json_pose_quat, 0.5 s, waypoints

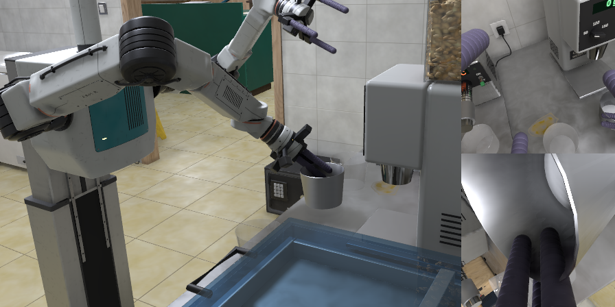R 576 253 91, 66 37 -65, -16 -78 -61, 12. L 512 430 418, 91 -25 -33, -26 -97 4, 116. Camera 1138 -919 620, -55 76 -34, 82 57 -7
{"right": {"position": [0.576, 0.253, 0.091], "rotation": [0.275, -0.890, 0.188, -0.312], "gripper": 0.012}, "left": {"position": [0.512, 0.430, 0.418], "rotation": [0.089, 0.809, -0.095, 0.573], "gripper": 0.116}}

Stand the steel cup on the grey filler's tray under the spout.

{"right": {"position": [0.589, 0.249, 0.092], "rotation": [0.274, -0.890, 0.187, -0.313], "gripper": 0.000}}
